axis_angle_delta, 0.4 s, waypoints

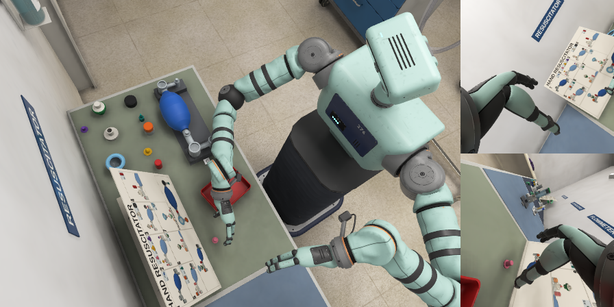R 565 34 91, 39 21 -90, 15 95 28, 81, tips 13 -10 103, 20 89 104, 5 90 105. L 519 215 365, 42 -2 -91, -83 39 -39, 81, tips 13 10 103, 20 -89 104, 6 -89 105. Base. Camera 719 159 1156, -27 -28 -92, -84 54 8

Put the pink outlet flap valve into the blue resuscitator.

right position: 0.4 0.0 -0.4; rotation: 0.40 0.17 -0.90 13.1; gripper: 5.7; thumb: 0.0 1.7 0.1; index: 0.0 -1.8 0.1; middle: 0.0 -1.6 0.0
left position: 0.0 0.0 0.0; thumb: 0.0 0.0 0.0; index: 0.0 0.0 0.0
